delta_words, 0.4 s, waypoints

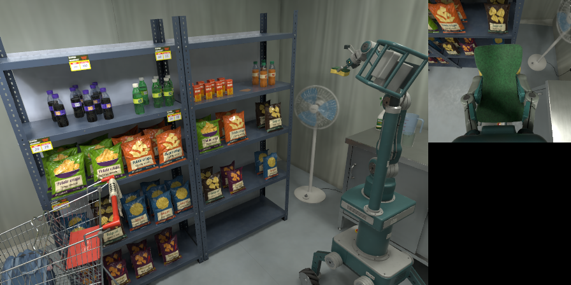R 753 310 1734, -45 64 62, 81 0 58, 42. Base. Camera 1782, -2 39 92, 100 6 0

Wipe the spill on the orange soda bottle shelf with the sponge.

R right 2 away 1 close 2 B500500500
